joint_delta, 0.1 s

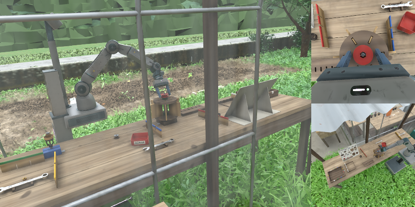R joints 25 37 2 91 -40 48 -85, 568 -338 1021, -1 -50 -87, -100 3 0, 74. Torso joints 571. Base. Camera -303 -1749 1464, 47 84 -29, 86 -51 -9

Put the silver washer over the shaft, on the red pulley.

R496485504502505513497500 B500500500
